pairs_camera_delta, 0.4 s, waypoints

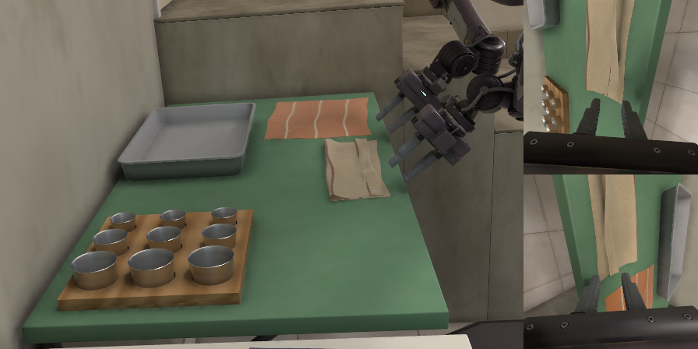R 290 -122 1660, -70 65 29, -71 -67 -22, 30. L 271 -13 1379, -70 65 30, 72 66 22, 30. Base. Camera 556, -8 -93 -36

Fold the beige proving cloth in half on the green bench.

R: position x=-15 y=+3 z=-3 rotation rx=-0.8 ry=+3.7 rz=-9.4 grip=-4 | L: position x=-12 y=+1 z=+6 rotation rx=-0.6 ry=+4.0 rz=-9.1 grip=-13 | base forward=+0 left=+0 turn_left=+0.0
